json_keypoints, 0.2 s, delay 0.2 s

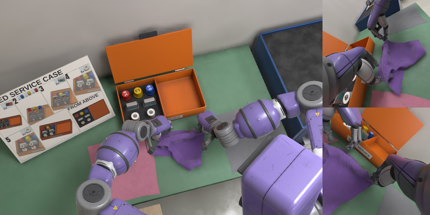R 454 -47 49, 2 0 -100, 100 3 2, 0, tips 14 39 125, 24 48 125, 6 49 126, -10 43 56. L 491 115 55, -2 2 -100, -34 94 3, 36, tips 15 -22 124, 21 -72 125, 4 -73 125, -13 -73 122. Base. Camera 69 255 1300, 39 -13 -91, -38 -93 -3
{"right": {"points": [452.3, -46.6, 169.0, 444.3, -47.1, 48.9, 464.3, -46.4, 49.2], "thumb": [14.4, 38.8, 124.8], "index": [24.1, 47.6, 124.9], "middle": [6.4, 48.6, 125.9], "ring": [-9.9, 42.9, 55.6]}, "left": {"points": [493.8, 112.7, 175.3, 482.0, 141.5, 56.0, 500.7, 89.0, 54.6], "thumb": [14.9, -21.7, 124.3], "index": [20.8, -72.3, 125.2], "middle": [4.1, -72.5, 125.4], "ring": [-12.5, -72.5, 121.5]}, "base": [0.0, 0.0, 0.000]}

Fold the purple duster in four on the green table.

{"right": {"points": [452.6, -45.0, 167.3, 444.6, -45.4, 47.1, 464.6, -44.7, 47.4], "thumb": [16.6, 55.1, 119.0], "index": [21.3, 40.4, 122.1], "middle": [5.4, 40.5, 121.6], "ring": [-9.9, 42.1, 56.2]}, "left": {"points": [497.6, 111.9, 167.7, 496.0, 138.4, 47.4, 499.0, 82.6, 48.0], "thumb": [15.1, -21.7, 124.1], "index": [20.9, -71.7, 125.2], "middle": [4.1, -72.9, 125.3], "ring": [-12.5, -72.6, 121.5]}, "base": [0.1, -0.2, 0.000]}
